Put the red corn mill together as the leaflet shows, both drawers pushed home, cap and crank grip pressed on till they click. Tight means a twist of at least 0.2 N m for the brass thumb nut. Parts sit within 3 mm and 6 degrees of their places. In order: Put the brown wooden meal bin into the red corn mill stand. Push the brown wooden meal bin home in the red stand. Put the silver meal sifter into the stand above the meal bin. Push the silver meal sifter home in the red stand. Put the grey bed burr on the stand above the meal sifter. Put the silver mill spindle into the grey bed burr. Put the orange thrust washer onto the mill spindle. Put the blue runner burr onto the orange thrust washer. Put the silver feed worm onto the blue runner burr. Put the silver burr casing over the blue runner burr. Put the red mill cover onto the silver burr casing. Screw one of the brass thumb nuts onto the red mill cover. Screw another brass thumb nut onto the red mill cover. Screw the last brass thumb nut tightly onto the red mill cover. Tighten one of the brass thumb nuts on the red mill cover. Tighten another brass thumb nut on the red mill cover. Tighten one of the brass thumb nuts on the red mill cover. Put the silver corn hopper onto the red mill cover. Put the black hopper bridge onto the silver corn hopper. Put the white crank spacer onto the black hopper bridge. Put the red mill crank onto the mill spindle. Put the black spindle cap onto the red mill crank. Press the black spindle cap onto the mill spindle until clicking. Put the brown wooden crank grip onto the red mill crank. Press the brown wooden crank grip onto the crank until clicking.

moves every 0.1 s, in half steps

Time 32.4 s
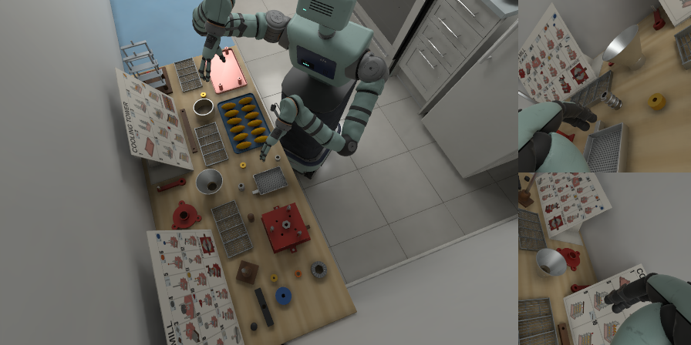C567 R456672420500600500445500417081t513490603i518589604m503590605e440677487 L504740376492599489553514584081t513525594i518399597m503398598e582736381

L490500463505466507500t500497501
L490498465505466507500t500499500i500502501m500502500
L488498464505468507500t500501499i500499500m500501500
L488500462503468506500t500500501i500499500
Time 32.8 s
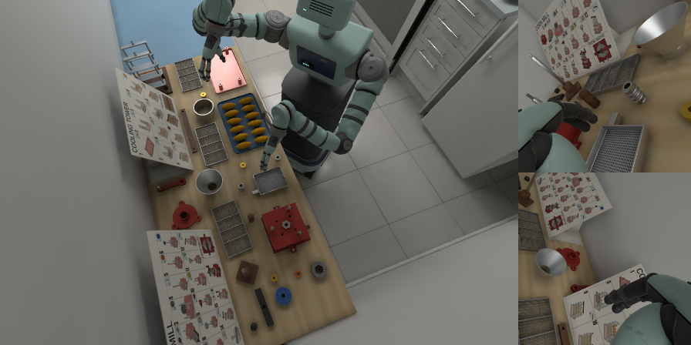C567 R456672420500600500445500417081t513490603i518589604m503590605e440677487 L501741368490599492530511595081t512523596i518400597m503399598e577735382

L490500463503466506500t501500501m500499500
L490498465505468507500
L488498462505468507500
L488500464506468505500
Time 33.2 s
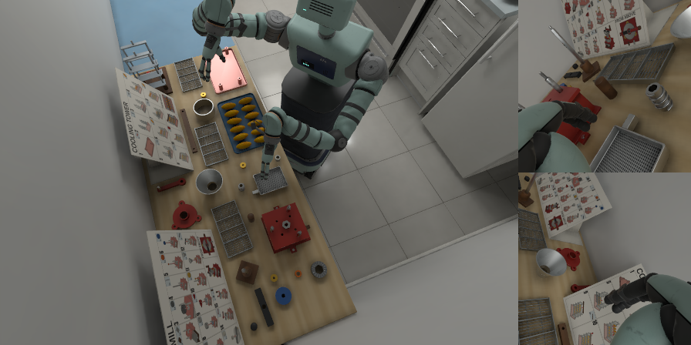C567 R456672420500600500445500417081t513490603i518589604m503590605e440677487 L497741359488599493504507600081t513523597i518398597m503398598e571733384

L490500465503466506500
L490500465503466506500
L490498465505468507500
L490498467505470507500
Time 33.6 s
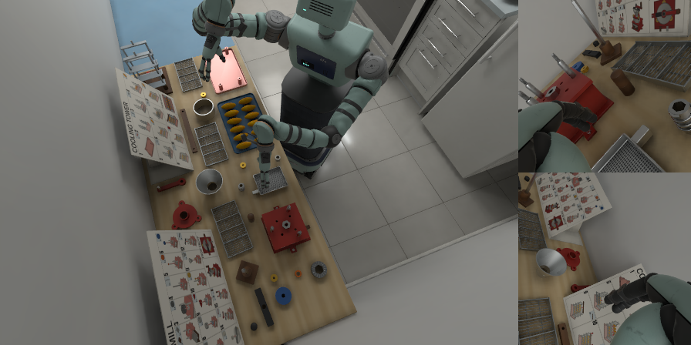C567 R456672420500600500445500417081t513490603i518589604m503590605e440677487 L494742350485599494478503598081t513523597i518398597m503398598e564728386

L493498473504476504500
L496498481502484504500
L499496490500490502500
hold
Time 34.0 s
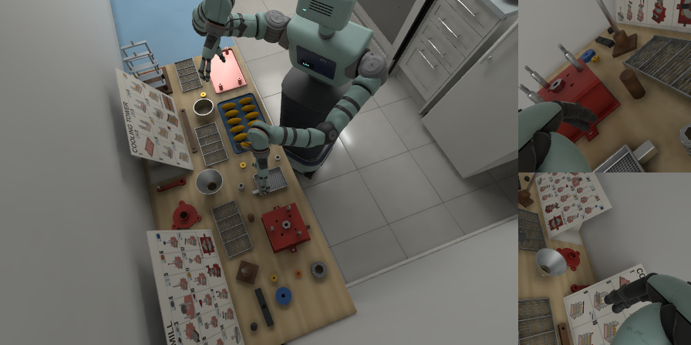C567 R456672420500600500445500417081t513490603i518589604m503590605e440677487 L492742345484599494465500594081t513523597i518398597m503398598e560724388

hold
hold
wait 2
L506496503
Le505494494
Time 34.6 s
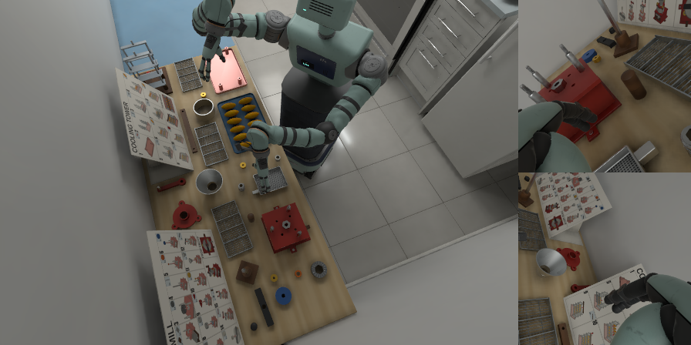C567 R456672420500600500445500417081t513490603i518589604m503590605e440677487 L492742345484599494464500593081t513523597i518398597m503398598e560724388

hold
hold
L504518500
L504540500
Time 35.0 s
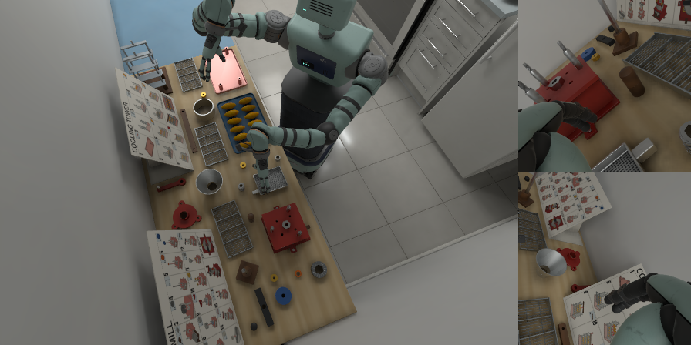C567 R456672420500600500445500417081t513490603i518589604m503590605e440677487 L492746345484599494464500593081t513523597i518398597m503398598e561724387

L504548500502502502500
L504548500
L504542500
L504532502
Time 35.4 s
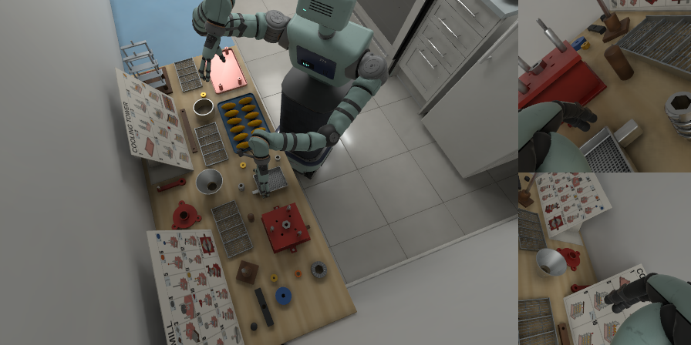C567 R456672420500600500445500417081t513490603i518589604m503590605e440677487 L493756345483598494465499594081t513523597i518398597m503398598e563729387

L502516502
hold
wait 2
Lt500495503i500506504m500505504
Lt500494503m500505503
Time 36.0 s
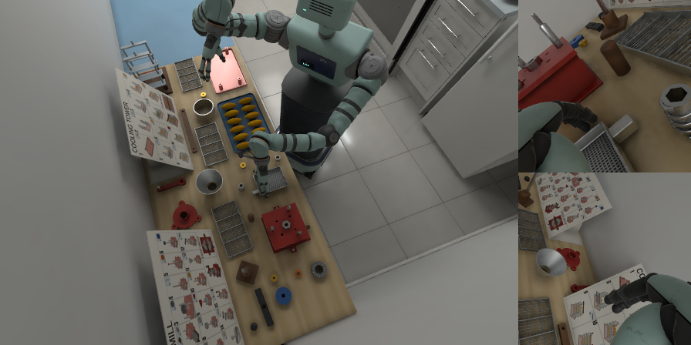C567 R456672420500600500445500417081t513490603i518589604m503590605e440677487 L492758345483598494465499594081t513522597i518399598m503399599e563729388

Li500506504m500505504
Li500507504m500506503
Li500507504m500505503
Li500508504m500506503
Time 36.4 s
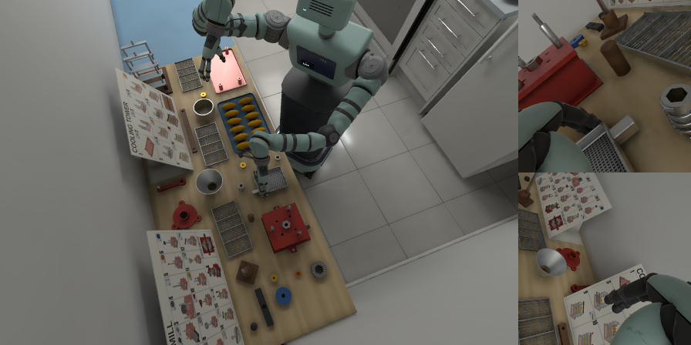C567 R456672420500600500445500417081t513490603i518589604m503590605e440677487 L492758345483598494465499594081t513517600i518406602m503406603e563729388

L504498502t500503499i500502501m500505502
Lt500503498m500506501
Lm500505501
Lt500494502i500505502m500501500
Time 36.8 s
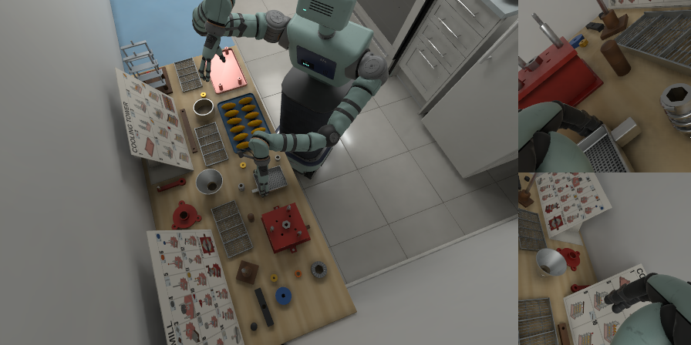C567 R456672420500600500445500417081t513490603i518589604m503590605e440677487 L492758345483598494465499594081t513520598i518408603m503411605e564730388

Lt500485505i500510503m500502500
Lt500478507i500515504m500505501
Lt500478505i499517504m500508501
Lm500509501
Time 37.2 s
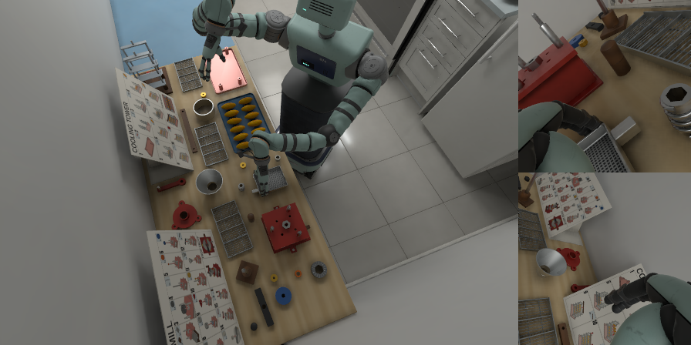C567 R456672421500600500445500417081t513490603i518589604m503590605e440677487 L492758345483598495465499594081t513516601i518409604m503410605e564729388

L504492500t499480504
L504480500m500510501
L508472503498504500500
L513476508498510500500
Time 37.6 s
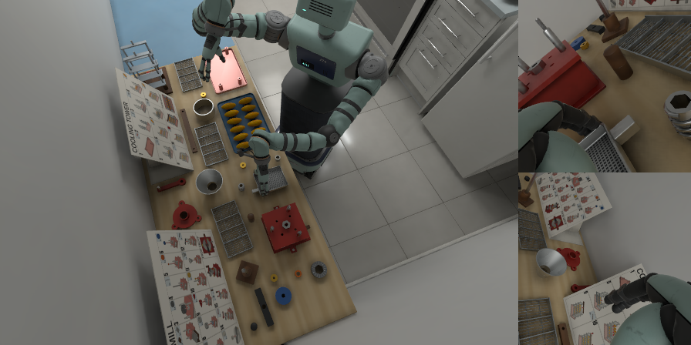C567 R456672420500600500445500417081t513490603i518589604m503590605e440677487 L493755345483598495466499594081t514514601i517409604m503410605e564729387

L521484508500518500500e528506483
L529488511500526500500e543512477
L535492514500530500500t498482503e551518477
L537494514500534498500
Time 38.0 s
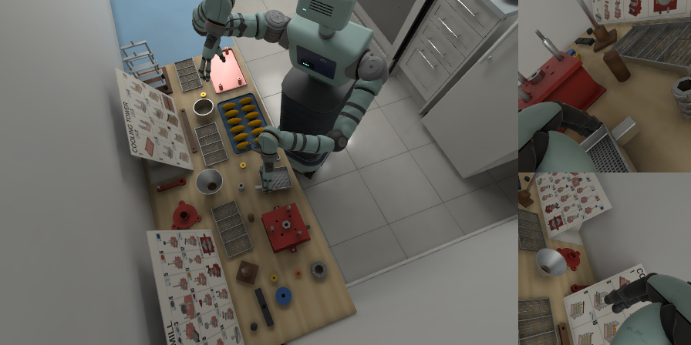C567 R456672420500600500445500417081t513490603i518589604m503590605e440677487 L498753348482598497484500599081t513514601i517409604m503410605e573733383

L537492514500536498500
L539492514500536500500
L538494516502536500500
L538492516502536498500
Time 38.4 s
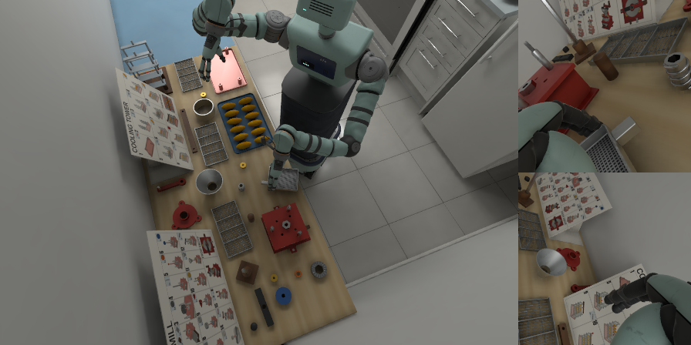C567 R456672420500600500445500417081t513490603i518589604m503590605e440677487 L506752351482598502512500599081t513514601i517409603m503410605e586736379

L536492516500536498500
L537492514500536500500
L537492514500536500500t498483503i500518504
L536494516500534498500
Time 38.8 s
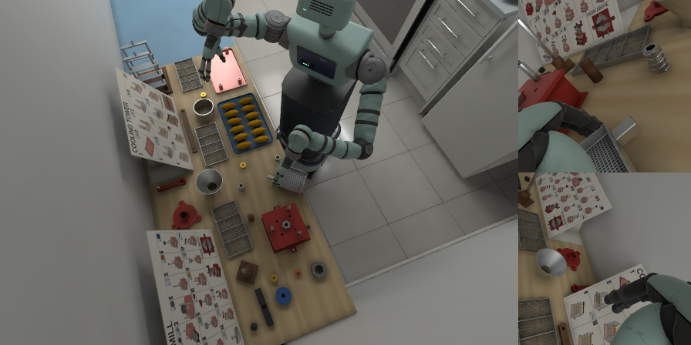C567 R456672420500600500445500417081t513490603i518589604m503590605e440677487 L514751354484599506539501592081t513514601i517409604m503410605e599738377

L536494516502534498500
L537492514502536500500
L537492514500536500500
L534492516500536500500
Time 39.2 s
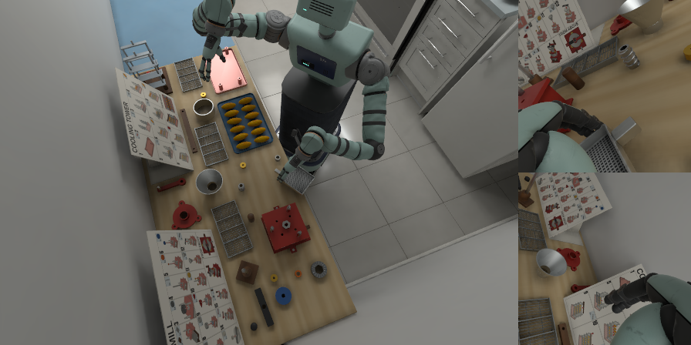C567 R456672420500600500445500417081t513490603i518589604m503590605e440677487 L522750358487599510563500578081t512515601i518410604m503410605e610738376

L534494516500536500500
L534494516500536498500t499484503m500511501
L537492514500536498500
L537492514500534500500
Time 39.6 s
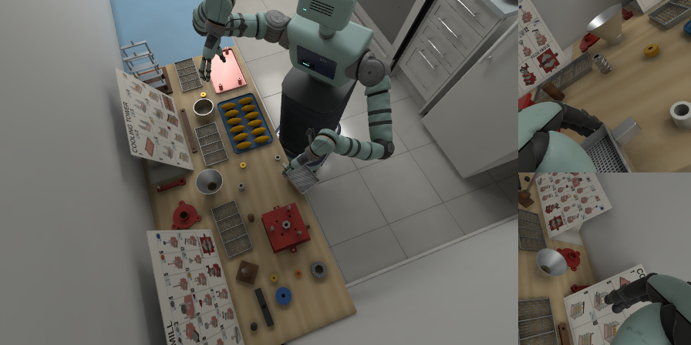C567 R456672420500600500445500417081t513490603i518589604m503590605e440677487 L530749361491599513582500557081t512515601i518410604m503410605e619738377

L534492516500534500500
L534492516500536498500
L534494516500536498500
L534494516500536500500
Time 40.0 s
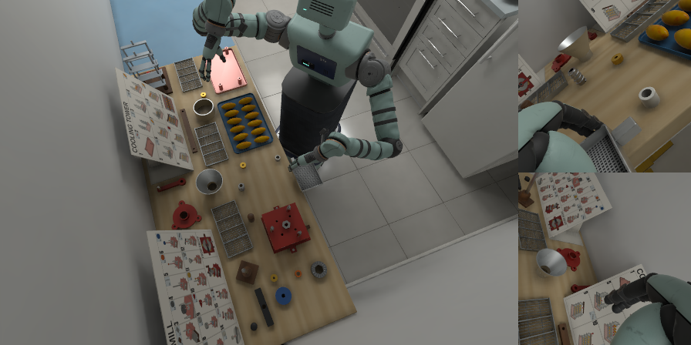C567 R456672420500600500445500417081t513490603i518589604m503590605e440677487 L537748365495599515594500533081t512515601i518410604m503410605e627737378

L536492516500536500500
L536492516500536498500e516500504
L534494516500536498500t500485503
L534494516500536500500
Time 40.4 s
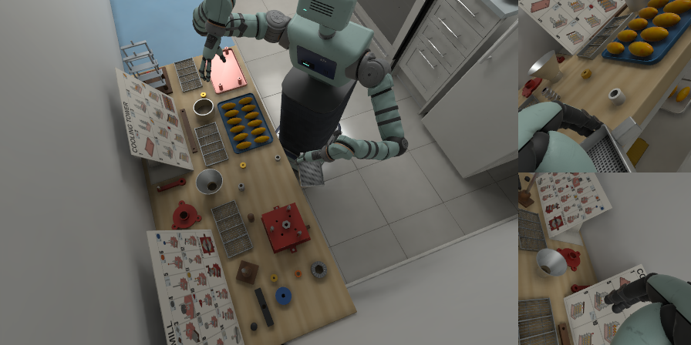C567 R456672420500600500445500417081t513490603i518589604m503590605e440677487 L545747368499599516600500506081t512515601i518410604m503410605e632736380

L534492516500534500500
L534492516500534498500
L528494515500532498500
L523494513500524500500
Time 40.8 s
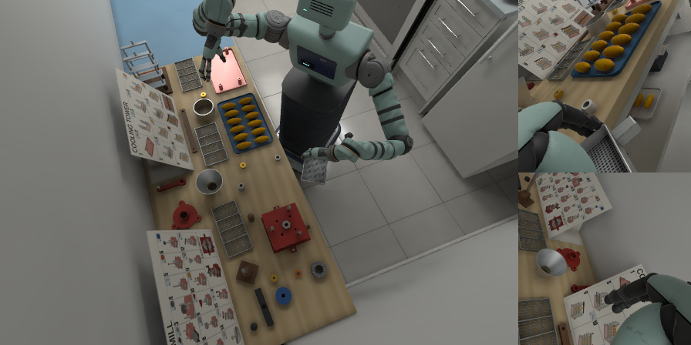C567 R456672420500600500445500417081t513490603i518589604m503590605e440677487 L552747371503599515598500480081t513515601i518410604m503410605e635734380

L515496508500514500500
hold
L502496502
hold
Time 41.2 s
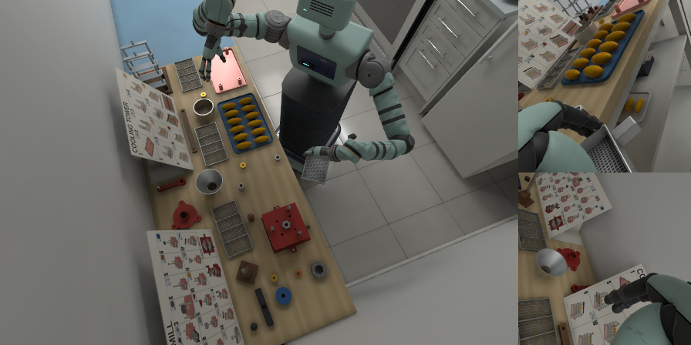C567 R456672420500600500445500417081t513490603i518589604m503590605e440677487 L554746372504599515596500474081t513515601i518410604m503410605e636733380

hold
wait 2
L498498502
hold
hold
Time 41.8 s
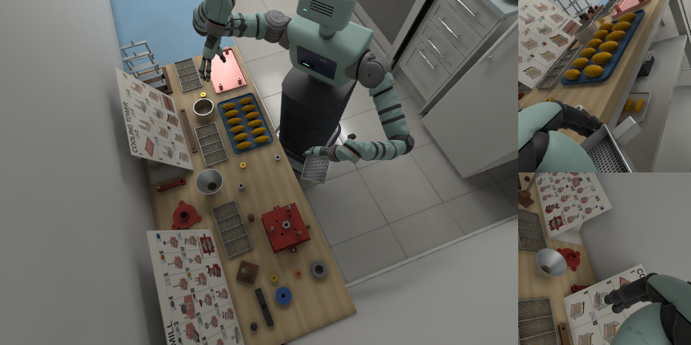C567 R456672420500600500445500417081t513490603i518589604m503590605e440677487 L554747372504599515596500474081t513515601i518410604m503410605e636733380

hold
B502502500
B506507500
Lt499486503m500512502 B513515500
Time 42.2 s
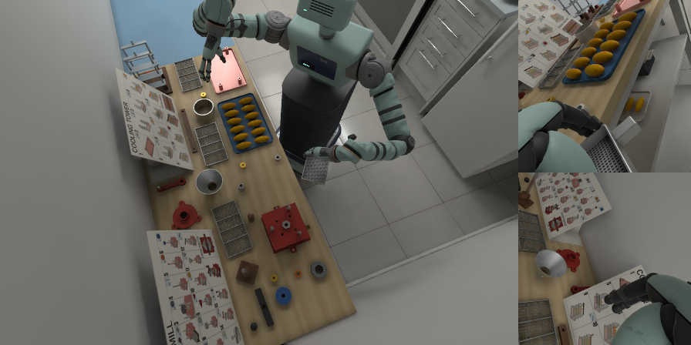C567 R456672419500600500445500417081t513490603i518589604m503590605e440677485 L554746370504599515596500474081t513515601i518410604m503410605e636733378

B520522500
B525529501
B531536501
B536541500
